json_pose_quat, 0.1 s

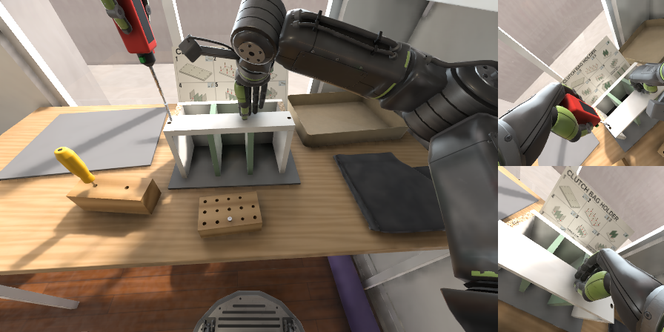R 512 12 203, 1 1 -100, 100 7 2, 2, tips 16 40 122, 21 56 124, 5 58 124, -13 62 121, -28 64 109. L 490 198 395, 3 -4 -100, -98 19 -3, 36, tips 18 -21 124, 20 -73 126, 4 -71 124, -12 -67 121, -27 -68 109. Base. Head 0 47. Camera 98 1 454, 68 0 -73, 0 -100 0
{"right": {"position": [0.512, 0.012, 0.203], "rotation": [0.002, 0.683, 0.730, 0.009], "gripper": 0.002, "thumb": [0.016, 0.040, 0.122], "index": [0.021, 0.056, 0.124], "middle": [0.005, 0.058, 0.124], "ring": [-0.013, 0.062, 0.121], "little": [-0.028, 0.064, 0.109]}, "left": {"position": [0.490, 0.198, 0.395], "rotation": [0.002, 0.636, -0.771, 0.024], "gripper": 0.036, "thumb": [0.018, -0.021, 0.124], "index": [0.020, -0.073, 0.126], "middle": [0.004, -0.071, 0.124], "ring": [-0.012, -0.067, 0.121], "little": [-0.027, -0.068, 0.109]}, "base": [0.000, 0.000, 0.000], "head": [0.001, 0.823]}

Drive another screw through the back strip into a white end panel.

{"right": {"position": [0.511, 0.012, 0.189], "rotation": [0.000, 0.683, 0.730, -0.001], "gripper": 0.012, "thumb": [0.015, 0.034, 0.124], "index": [0.021, 0.061, 0.125], "middle": [0.004, 0.060, 0.125]}, "left": {"position": [0.491, 0.199, 0.385], "rotation": [0.006, 0.636, -0.771, 0.017], "gripper": 0.021, "thumb": [0.020, -0.054, 0.113], "index": [0.020, -0.052, 0.120], "middle": [0.004, -0.062, 0.122], "ring": [-0.012, -0.063, 0.120]}, "head": [-0.001, 0.822]}
